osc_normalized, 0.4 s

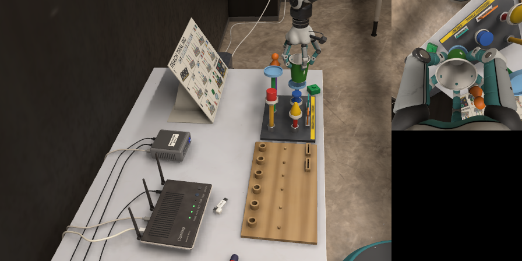R 478 -397 203, -1 -1 -100, 100 0 -1, 69, tips 0 -43 147, 41 -14 146, 25 34 146, -25 34 147, -42 -13 146. Base. Camera 464 1168 1087, 22 -76 -61, -97 -20 -10

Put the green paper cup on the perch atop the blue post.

[0.023, 0.004, -0.034, 0.000, 0.000, 0.000, 0.31, 0.000, 0.011, -0.002, -0.024, 0.016, -0.005, -0.013, -0.016, -0.005, 0.014, -0.015, -0.008, 0.024, 0.002, -0.005, 0.000, 0.000, 0.000]
